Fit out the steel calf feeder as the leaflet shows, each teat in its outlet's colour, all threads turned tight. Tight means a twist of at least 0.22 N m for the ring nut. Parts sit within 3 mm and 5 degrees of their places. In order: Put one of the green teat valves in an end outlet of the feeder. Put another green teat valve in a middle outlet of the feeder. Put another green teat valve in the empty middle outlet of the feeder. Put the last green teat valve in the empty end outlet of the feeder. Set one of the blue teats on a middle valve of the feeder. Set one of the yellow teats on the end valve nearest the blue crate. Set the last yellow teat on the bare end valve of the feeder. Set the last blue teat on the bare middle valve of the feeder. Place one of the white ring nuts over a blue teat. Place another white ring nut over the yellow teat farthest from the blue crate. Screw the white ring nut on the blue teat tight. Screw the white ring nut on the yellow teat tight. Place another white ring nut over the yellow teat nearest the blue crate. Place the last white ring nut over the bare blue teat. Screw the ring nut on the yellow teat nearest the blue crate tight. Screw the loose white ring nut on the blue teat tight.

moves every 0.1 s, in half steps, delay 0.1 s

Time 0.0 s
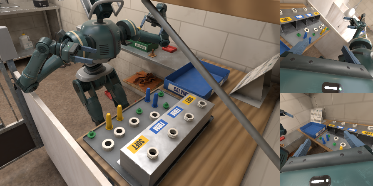C536 R450588445598521504505498400110e353637454 L518578524467543416407472523110e553619605

hold
R500496500 L500496500
R500484500e500484500 L500484500e500484500
R500470500e500470503 L500470500e499470502
R500456500e500458500 L500456500e500458500
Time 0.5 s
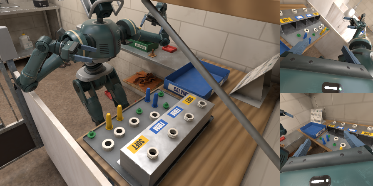C536 R450585445598521504505498400110e353635454 L518576524467543416407472523110e553618605

R500448500e501450493 L500448500e502448497
R500450500e499450494 L500450500e502450497
R500454500e500454497 L500454500e501454498
R500458500e500458500 L500458500e500458500
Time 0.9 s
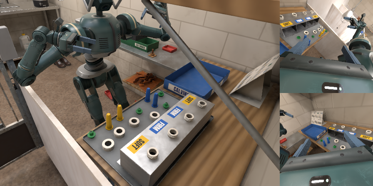C536 R450575445598521504505498400110e353625453 L518565524467543416407472523110e553607604

R500458500e500460500 L500458500e500460500
R500460500e500460500 L500460500e500460500
R500462500e499462502 L500462500e499462502
R500462500e500462503 L500462500e499462502
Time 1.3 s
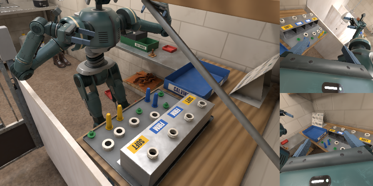C536 R450566445598521504505498400110e353616453 L518556524467543416407472523110e553598604

R500466500e499466507 L500466500e497464503
R500476500e500474510 L500476500e496474505
hold
hold
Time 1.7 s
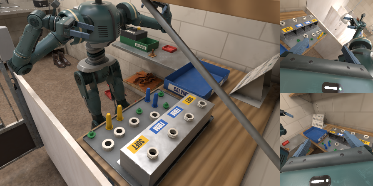C536 R450559445598521504505498400110e353608454 L518550524467543416407472523110e553591605

hold
hold
hold
R500498500500500500460 L506512499504496501460
R500498500500500500460 L513528500510488500460
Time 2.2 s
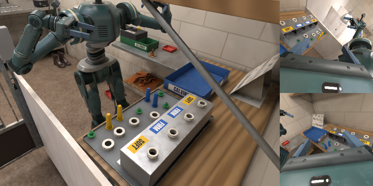C536 R450560445598521504505498400110e353608454 L518550524467543416407472523110e553591605

R500500500500500500460 L523548500517480498460
R500500500500500500460 L530562501522476498465
R500500500 L533568501526472500500
L532568502526472500500
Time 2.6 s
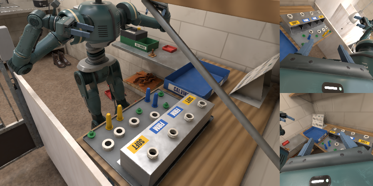C536 R450559445598521504505498400082e353608454 L522560524478553418405471507077e551591611

L533570503526472500500
L533570503524472499500
L533568503524472499500
L530568504527472498500
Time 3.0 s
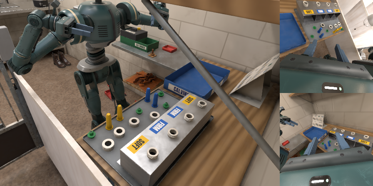C536 R450559445598521504505498400060e353608454 L529575525494567426406472482060e548589618

L532568505527472498500
L532568505524472499500
L531568507524472499500
L529568505527472498500
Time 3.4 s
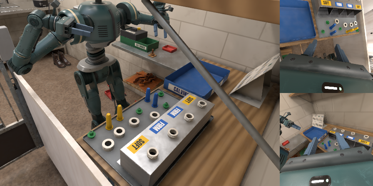C536 R450559445598521504505499400060e353608454 L536589526508580440412478458060e548588618

L529568505527472498500
L529566505524472499500
L529566508524472499500
L528562507524472499500e508504473
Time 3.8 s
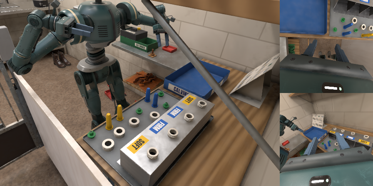C536 R450559445598521504505499400060e353608454 L542604527520589459423489437060e550591612

L522550505521478499500e511488483
L515534504514486498500e508486491
L507516503506492499500e503492497
hold
